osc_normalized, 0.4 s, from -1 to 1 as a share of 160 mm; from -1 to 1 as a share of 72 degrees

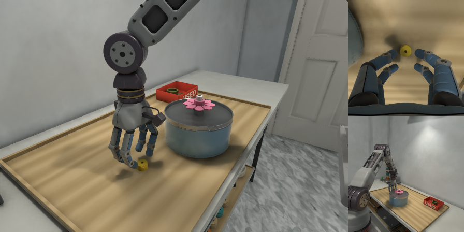R 824 338 44, -1 0 -100, 0 100 0, 37, tips 19 -26 147, 18 27 146, -18 26 147, -18 -26 146. Base. Camera 509 640 362, 50 -75 -44, -83 -56 1

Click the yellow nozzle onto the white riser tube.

[-0.001, -0.003, -0.093, 0.000, 0.000, 0.000, 0.87, 0.000, 0.058, 0.000, 0.000, -0.086, 0.000, 0.000, -0.049, 0.000, 0.000, 0.081, 0.000, 0.000, 0.000, 0.000]
